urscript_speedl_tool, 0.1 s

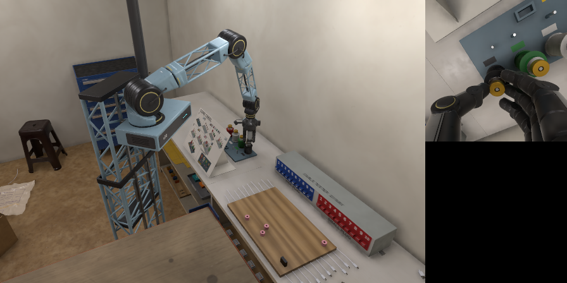R 213 1047 1664, -1 100 0, 9 0 100, 24, tips 0 -23 175, 30 17 177, 0 24 179, -30 18 177. Base. Camera 1156, -1 53 85, 100 2 0

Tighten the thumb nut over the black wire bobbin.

speedl(in_tool([0.008, -0.002, -0.008, 0.07, 0.02, 2.08]), a=5)
rq_move(239)
set_thumb([0.000, 0.000, 0.000])
set_index([0.000, 0.000, 0.000])
set_middle([0.000, 0.000, 0.000])
set_ring([0.000, 0.000, 0.000])
set_base([0.000, 0.000, 0.00])
